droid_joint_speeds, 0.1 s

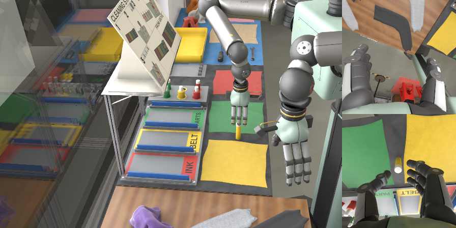R joints 95 32 -114 136 -72 -12 121, 326 -133 111, -1 0 -100, 33 94 0, 36, tips 0 -28 145, 23 26 147, 0 26 146, -23 26 146. L joints 1 130 8 124 -71 37 -137, 380 412 375, 0 0 -100, 0 -100 0, 126, tips 0 76 145, 23 -74 147, 0 -74 147, -23 -74 147. Torso joints 781. Base. Camera 765 1136 1097, -10 -81 -58, -98 17 -7

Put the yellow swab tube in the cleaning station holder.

[-0.13, 0.02, -0.08, -0.11, 0.06, -0.15, -0.14, 0.71, 0.000, 0.000, 0.000, 0.000, 0.000, 0.000, 0.000, 0.000, 0.000, 0.000, 0.000, 0.000, 0.00, 0.00, 0.00, 0.00, 0.00, 0.00, 0.00, 0.00, 0.000, 0.000, 0.000, 0.000, 0.000, 0.000, 0.000, 0.000, 0.000, 0.000, 0.000, 0.000, 0.000, 0.000, 0.000, 0.00]
